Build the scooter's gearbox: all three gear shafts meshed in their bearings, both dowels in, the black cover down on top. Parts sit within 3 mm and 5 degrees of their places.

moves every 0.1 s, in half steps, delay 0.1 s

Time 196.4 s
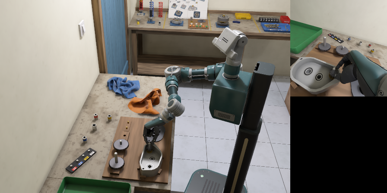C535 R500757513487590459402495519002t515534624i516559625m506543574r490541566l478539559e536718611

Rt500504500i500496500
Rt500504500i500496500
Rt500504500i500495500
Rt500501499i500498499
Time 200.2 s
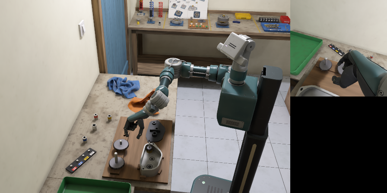C535 R479738505487590459402495520023t515520624i515573625m506543574r490541566l479539559e534698599

R480500568500508500500 B488512520
R482500564500508500500 B488511519
R485500563500508500500 B489511519
R485500557500506500500 B490510517
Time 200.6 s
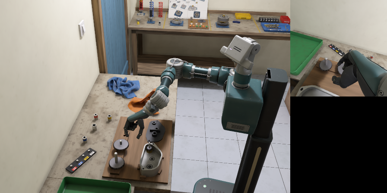C535 R479738505487590458402495520023t515520624i515573625m506543574r490541566l479539559e536699599

R486500551500506500500 B491509515
R487500545 B492508513
R489498539502504500500 B494507511
R492498529502504500500 B495506510
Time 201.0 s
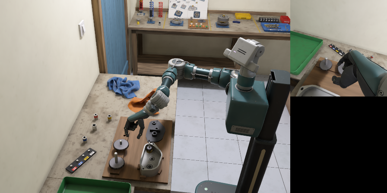C535 R480738505487590458402496520023t515520624i515573625m506543574r490541566l479539559e539699598

R493500521 B496505508
R496500514500502500500 B497503505
hold
hold
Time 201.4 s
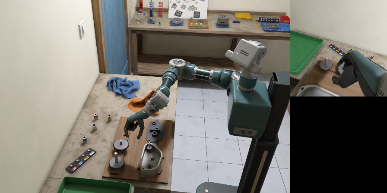C535 R479738504488590459402495520023t515520624i515573625m506543574r490541566l479539559e540699597

hold
hold
hold
R489502489500502500500
